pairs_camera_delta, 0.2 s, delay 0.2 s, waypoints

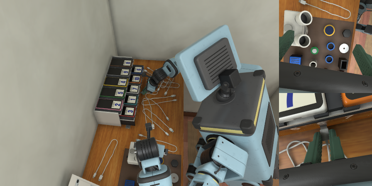R 32 -9 1395, -47 49 73, 14 -77 62, 15. L 56 246 883, 14 25 96, 97 16 -18, 110. Base. Camera 1125, -5 -62 -78

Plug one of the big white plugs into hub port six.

R: position x=-18 y=-1 z=+2 rotation rx=+0.1 ry=-0.4 rz=+0.1 grip=-15 | L: position x=+0 y=+0 z=+1 | base forward=+0 left=+0 turn_left=+0.0
